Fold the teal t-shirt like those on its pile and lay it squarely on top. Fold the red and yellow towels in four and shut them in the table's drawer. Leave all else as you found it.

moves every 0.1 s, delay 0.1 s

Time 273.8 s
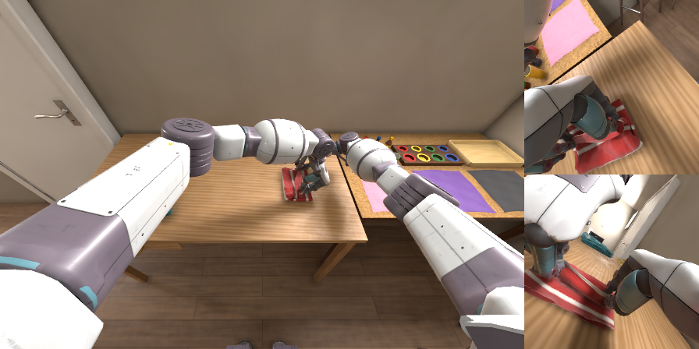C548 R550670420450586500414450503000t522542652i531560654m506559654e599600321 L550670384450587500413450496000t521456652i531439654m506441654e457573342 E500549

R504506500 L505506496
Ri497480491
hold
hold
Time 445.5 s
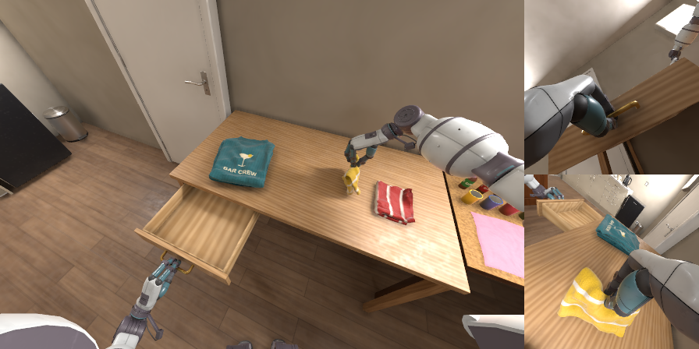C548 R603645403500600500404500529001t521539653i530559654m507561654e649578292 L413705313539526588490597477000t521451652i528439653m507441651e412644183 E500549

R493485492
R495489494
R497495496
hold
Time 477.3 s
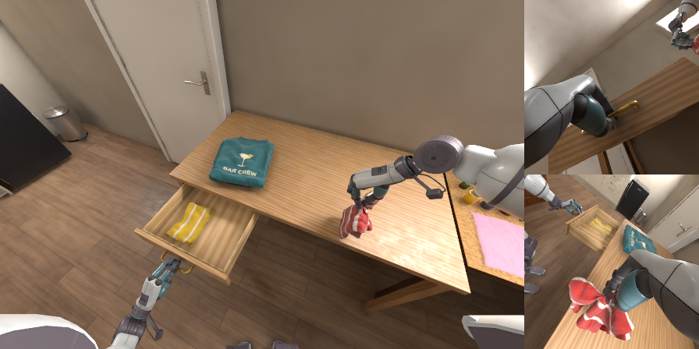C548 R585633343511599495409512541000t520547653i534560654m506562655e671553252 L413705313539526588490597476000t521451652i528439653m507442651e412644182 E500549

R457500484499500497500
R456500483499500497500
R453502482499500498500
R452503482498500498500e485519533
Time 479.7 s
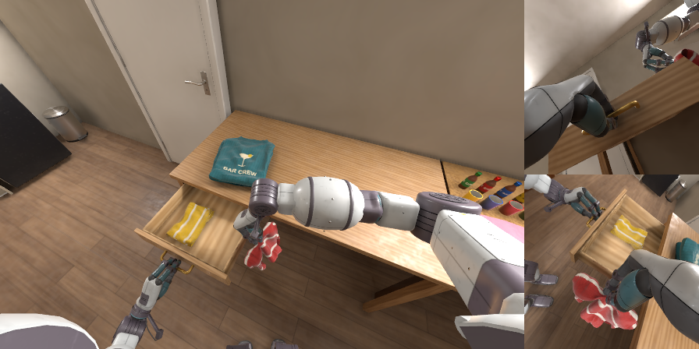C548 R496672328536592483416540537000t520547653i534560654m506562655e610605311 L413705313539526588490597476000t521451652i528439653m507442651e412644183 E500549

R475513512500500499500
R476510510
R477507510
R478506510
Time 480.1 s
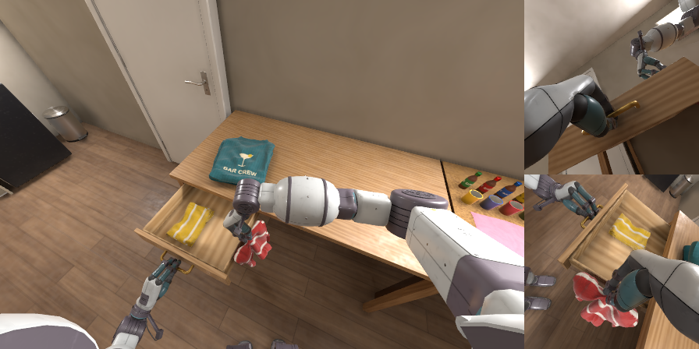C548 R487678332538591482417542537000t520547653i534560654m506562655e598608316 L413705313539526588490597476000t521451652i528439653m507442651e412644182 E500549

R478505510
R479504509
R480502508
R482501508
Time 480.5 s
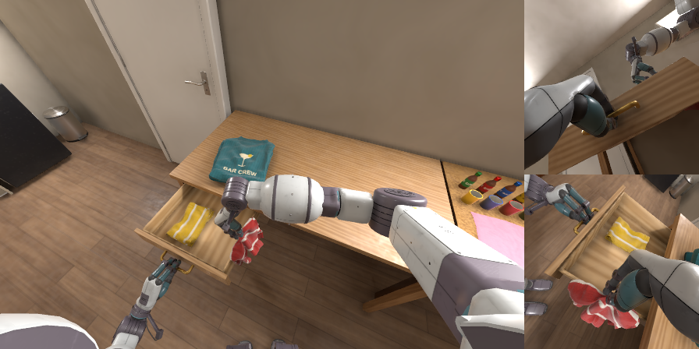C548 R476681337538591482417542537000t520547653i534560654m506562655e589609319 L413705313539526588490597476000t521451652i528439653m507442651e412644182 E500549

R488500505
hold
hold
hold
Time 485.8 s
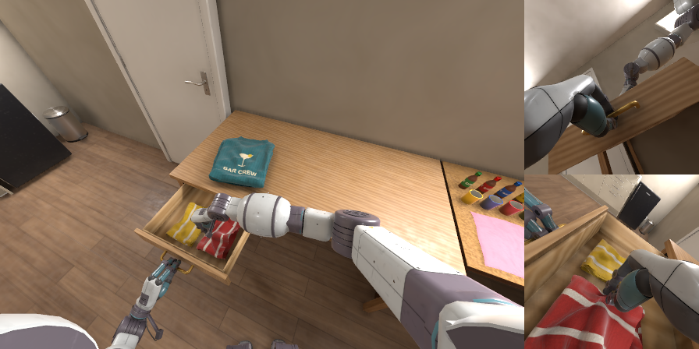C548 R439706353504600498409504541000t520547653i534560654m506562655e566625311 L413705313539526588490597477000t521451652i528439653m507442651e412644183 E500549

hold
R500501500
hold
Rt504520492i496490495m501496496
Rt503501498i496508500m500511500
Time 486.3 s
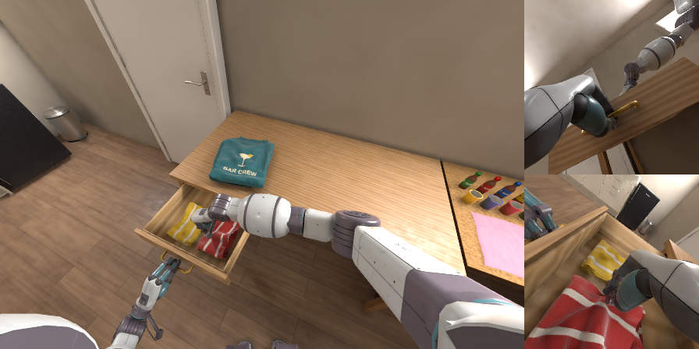C548 R439706353503600499409503541000t520547653i534560654m506562655e566625311 L413705313539526588490597477000t521451652i528439653m507442651e412644183 E500549

R500501500500500501500t502487500i498519502m500515500
R499500500501500501500t503484501i498523502m500519500
R499500500501500501500t501484502i498519500
R499499500501500501500t500494501i499507499m500507500
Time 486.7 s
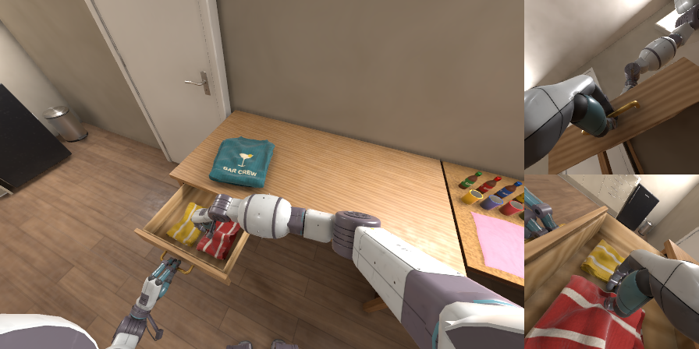C548 R439707353502600499409502541018t521538653i531577656m506577655e566625310 L413705313539526588490597476000t521451652i528439653m507442651e412644182 E500549

Rt500499500
R500499500500500501500
R500500500500500501500i500499500
R500500500501500501500
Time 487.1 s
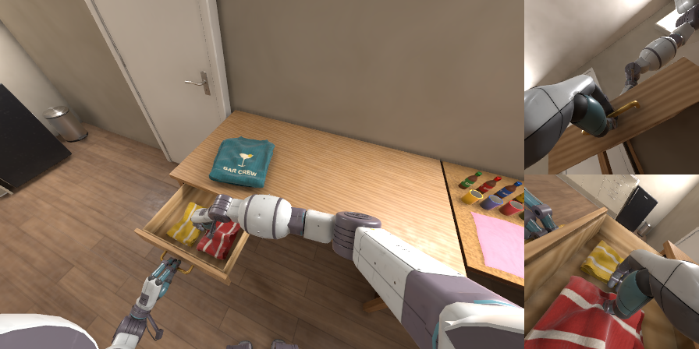C548 R438706353501600500409501541031t522532653i530584655m506584655e567626310 L413705313539526588490597477000t521451652i528439653m507442651e412644183 E500549

hold
R500499500500500501500
hold
R500500500
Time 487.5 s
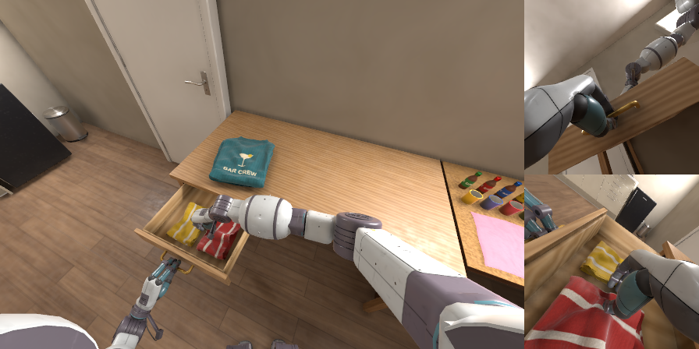C548 R438706354500600500409500541031t522532653i530583655m506584655e567626309 L413705313539526588490597477000t521451652i528439653m507442651e412644183 E500549

hold
hold
R500492500
R500485500
R500478500
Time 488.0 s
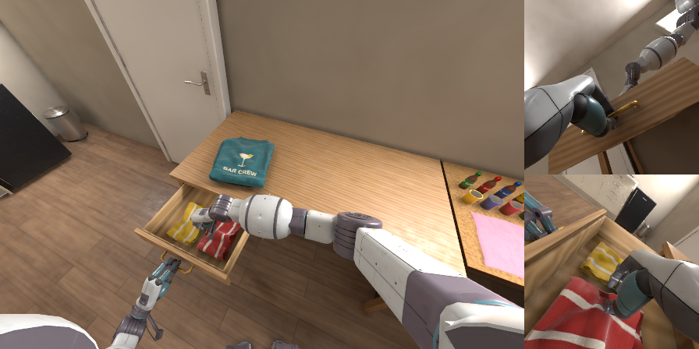C548 R438705354500600500409500541031t522532653i530583655m506584655e568626310 L413705313539526588490597477000t521451652i528439653m507442651e412644182 E500549

R501477499
R501472499
R503470499
R505467498e511487509
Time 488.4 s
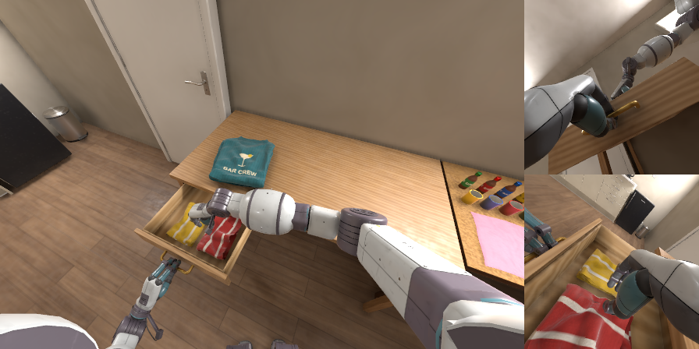C548 R438694353499600500409499541031t522532653i530583655m506584655e570623311 L413705313539526588490597477000t521451652i528439653m507442651e412644183 E500549

R509466496
R511467495
R513471494
R516472494
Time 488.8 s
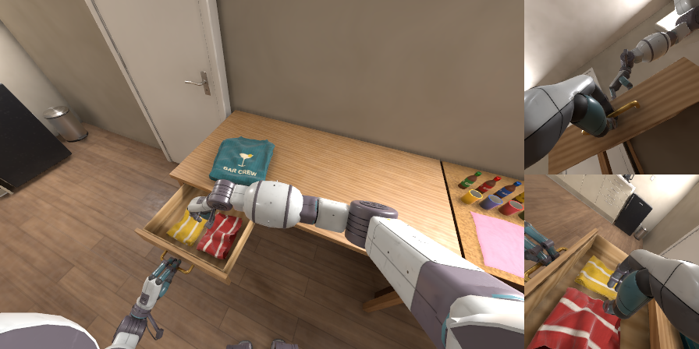C548 R442681352500600500409499541031t522532653i530583655m506584655e576619315 L413705313539526588490597477000t521451652i528439653m507442651e412644183 E500549

R519473493
R523477491
R525479490
R526481490
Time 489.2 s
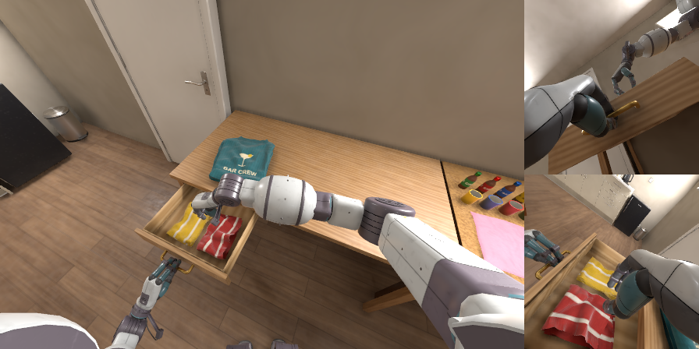C548 R450671349499600500409499541031t522532653i530583655m506584655e584616315 L413705313539526588490597477000t521451652i528439653m507442651e412644183 E500549

R527483490e527489499
R527486491
R526488491
R523491491
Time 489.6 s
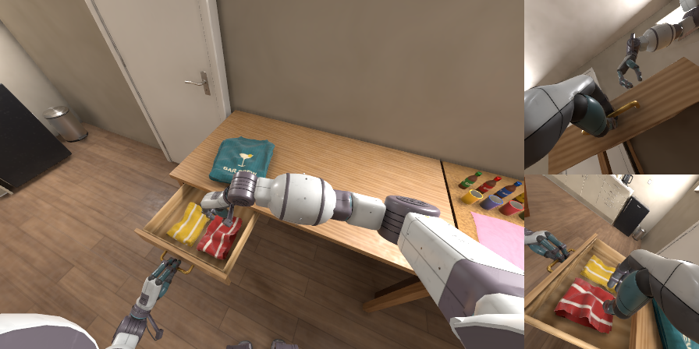C548 R461664345499600501409499541031t522532653i530583655m506584655e596612313 L413705313539526588490597477000t521451652i528439653m507442651e412644183 E500549

R520493492
R512497495
R505499499
R500500500
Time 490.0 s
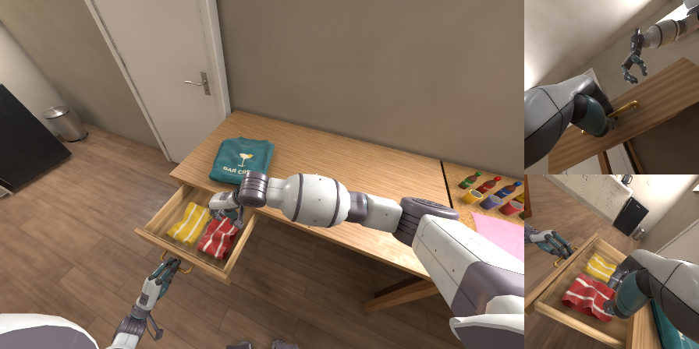C548 R468662342499600500409499541031t522532653i530583655m506584655e604610311 L413705313539526588490597477000t521451652i528439653m507442651e412644183 E500549

hold
Rt500498500i500502500m500502500
R500501500500503500500t500495500i500505500m500505500
R499502500500507500500t500492500i500509500m500508500
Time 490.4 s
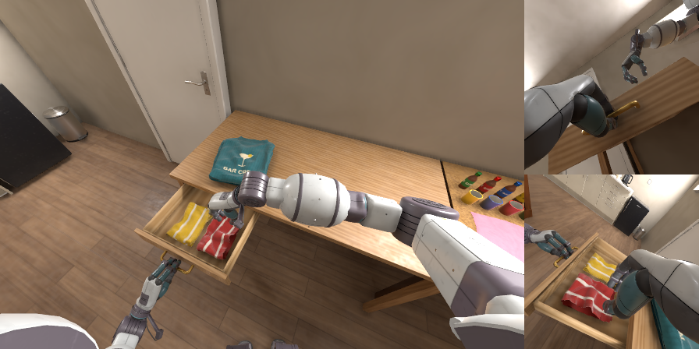C548 R468662342500600500409500541033t521532653i530584655m506585655e604610311 L413705313539526588490597477000t521451652i528439653m507442651e412644183 E500549

R498503500500509500500t500490500i500510500m500510500
R497502501500510500500t500491500i500509500m500509500
R497503501500512500500
R497504501501513500500
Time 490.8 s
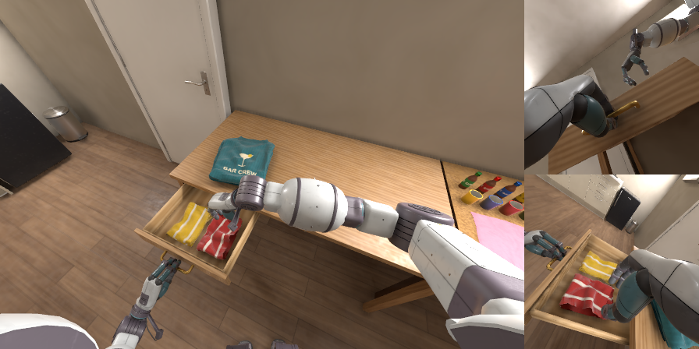C548 R467663343499600499415500553055t521521653i530596655m506596655e602614309 L413705313539526588490597477000t521451652i528439653m507442651e412644183 E500549

R497506501501513499500
R497506501501514499500t500499500
R497507501500515500500e488514491
R497508501500516500500e488515491
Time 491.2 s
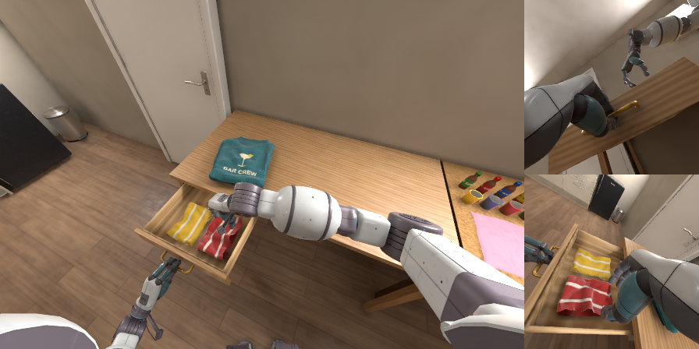C548 R466665344500600500427500568058t521519653i530597655m506597655e598620305 L413705313539526588490597477000t521451652i528439653m507442651e412644183 E500549

R496508501501517500500e485516490
R497510500501517500500
R497510500501517499500
R497511500500518499500
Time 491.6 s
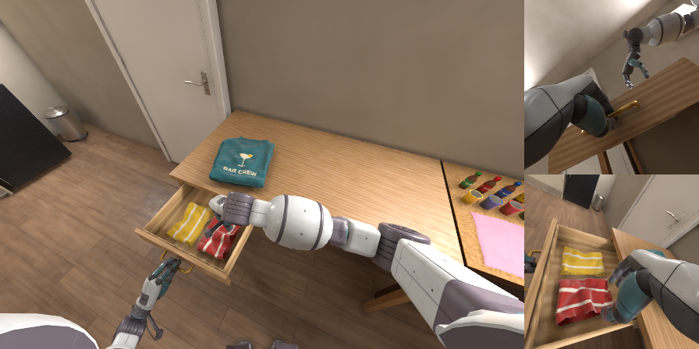C548 R464668344499600500443500582058t521519653i530597655m506597655e593626301 L413705313539526588490597477000t521451652i528439653m507442651e412644183 E500549

R496511500500518500500
R497512500501518500500
R497513499501518499500
R497513499501518499500e478514489
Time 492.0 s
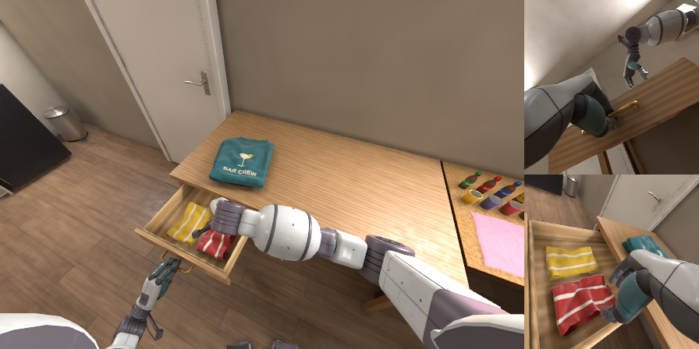C548 R463674345499600500468500595058t521519653i530597655m506597655e585634295 L413705313539526588490597477000t521451652i528439653m507442651e412644183 E500549

R496513499500518499500e478512490
R497514499500517499500e478512489
R497515498500517499500e478512488
R498516498501516499500
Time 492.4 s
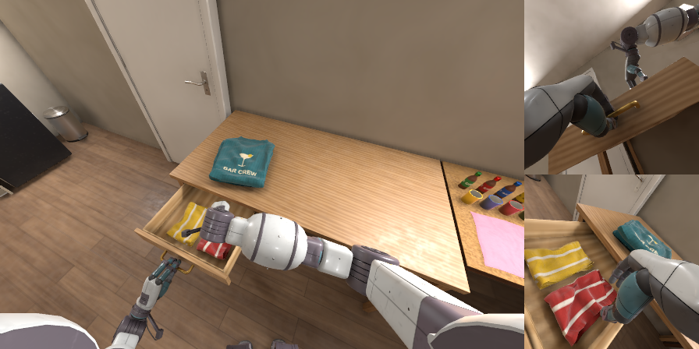C548 R462680344500600499493501600058t521519653i530597655m506597655e576639290 L413705313539526588490597477000t521451652i528439653m507442651e412644183 E500549

R498516500501515500500
R498517499500515500500
R499517499500514499500
R499518498501512499500
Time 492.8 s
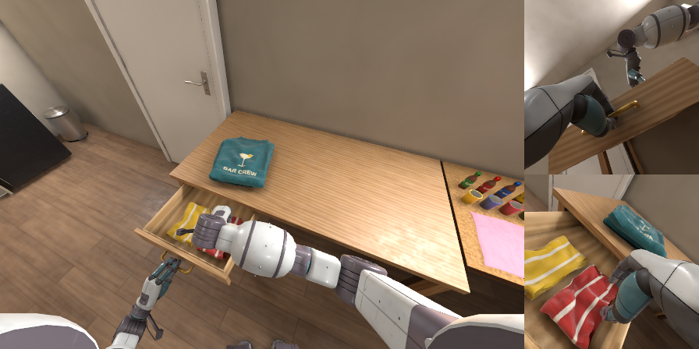C548 R461686345499600500513500599058t521519653i530597655m506597655e568644285 L413705313539526588490597476000t521451652i528439653m507442651e412644183 E500549

R499519500501509500500
R500520499500506500500e492504494
R500521500500503500500e496502497
R501521500
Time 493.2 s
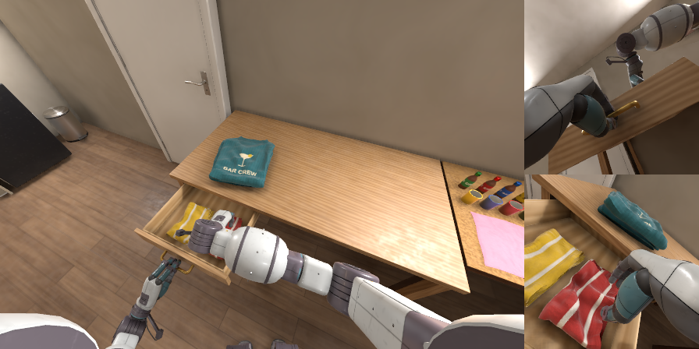C548 R461693344500600500526500596058t521519653i530597655m506597655e563647281 L413705313539526588490597477000t521451652i528439653m507442651e412644183 E500549

R500514499
hold
hold
hold
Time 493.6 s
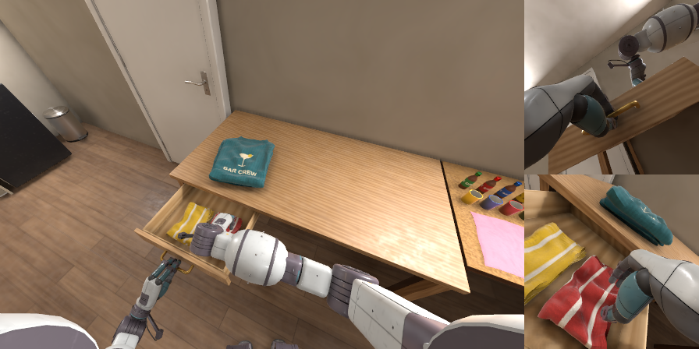C548 R461699344500600500527500596058t521519653i530597655m506597655e562647279 L413705313539526588490597477000t521451652i528439653m507442651e412644183 E500549

R501504500
R500508500
R500512500
R500513499
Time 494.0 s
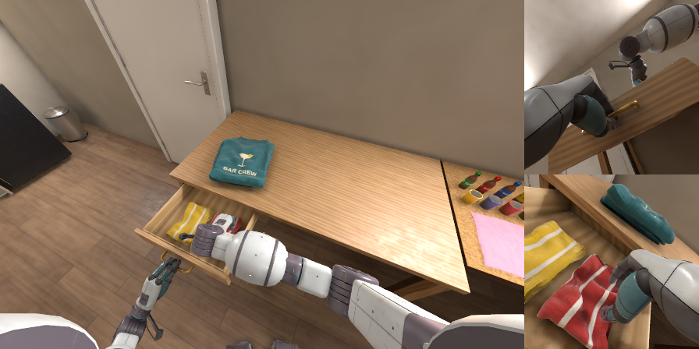C548 R461701344500600500527500596058t521519653i530597655m506597655e562647279 L413705313539526588490597477000t521451652i528439653m507442651e412644183 E500549

R501513499
R500510500
R500505500
R500502500
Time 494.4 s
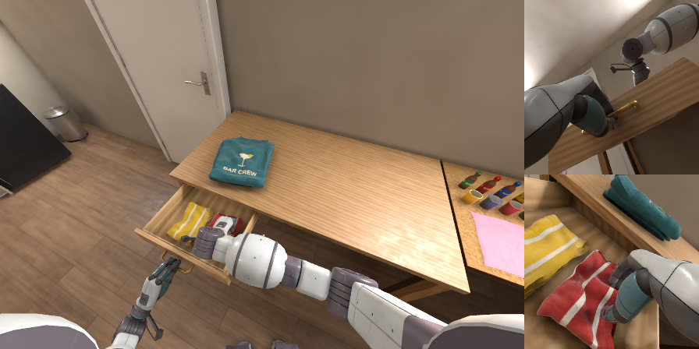C548 R461706344500600500527500596058t521519653i530597655m506597655e562648278 L413705313539526588490597477000t521451652i528439653m507442651e412644183 E500549

hold
hold
R500501500
R500503500
Rm500500499
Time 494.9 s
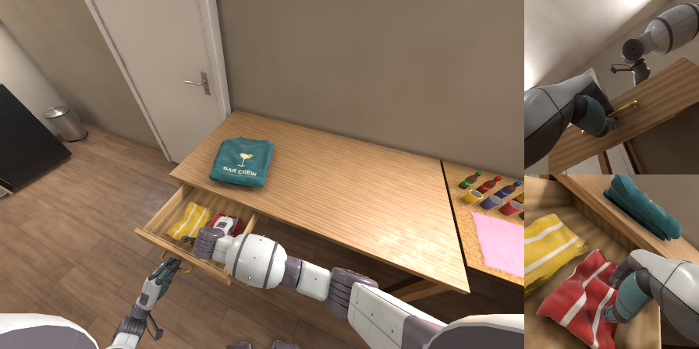C548 R461707344500600500527500596058t521519653i530597655m506597655e562648277 L413705313539526588490597477000t521451652i528439653m507442651e412644183 E500549

hold
R500501499500500500500
hold
hold
R500502500m500500501
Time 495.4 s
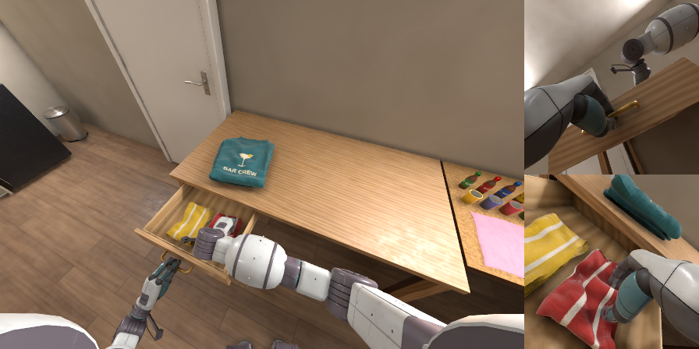C548 R461707344500600500527499596058t521519653i530597655m506597654e562648277 L413705313539526588490597477000t521451652i528439653m507442651e412644183 E500549

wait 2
R500503499i500501500m501501501
Rt500498500i500503500m501503501e501499503
R501502500t500494500i500507500m501507501
R501502502t500489500i500511500m501511501
R501502503t501486500i500514500m500515501
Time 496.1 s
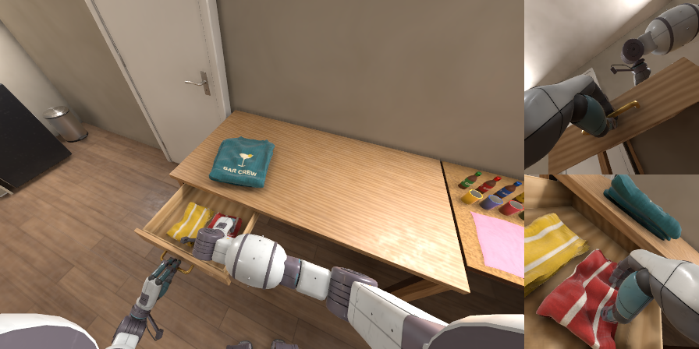C548 R461707344500600501527499596061t521517653i530599655m506598654e562648278 L413705313539526588490597477000t521451652i528439653m507442651e412644183 E500549

R501502504t501487499i500512499m500515500
R502502504i500508499m500513500
R502502504i500502500
R502502504t500499500i500498500m500504500
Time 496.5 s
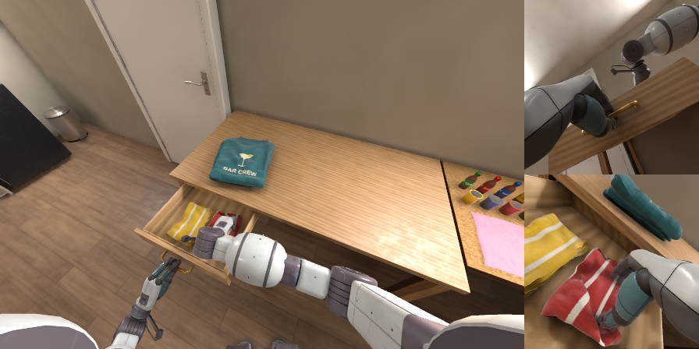C548 R461707346500600501527499596086t522505653i530613654m506609654e562648279 L413705313539526588490597477000t521451652i528439653m507442651e412644183 E500549

R502502503t500507501i500493501m499498501
Rt500514501i500489501m499495500
Rt501519500i500487500m500493500
R501502500t500512500i500492500m500494500
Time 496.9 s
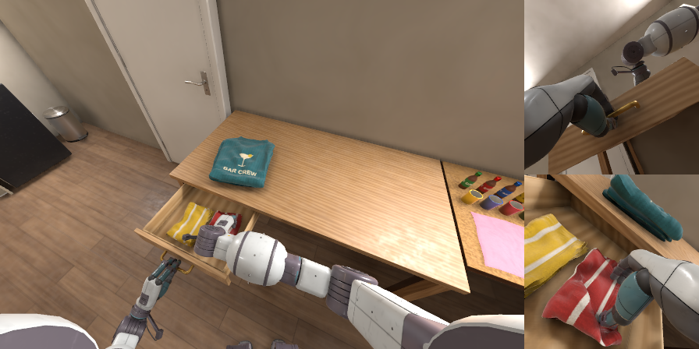C548 R462707347500600501527499596081t521508653i530610654m506609654e562647279 L413705313539526588490597477000t521451652i528439653m507442651e412644183 E500549

Ri500494499m500494500
Ri500495500m500494501
Rt500500499i500496500
Rm500496500
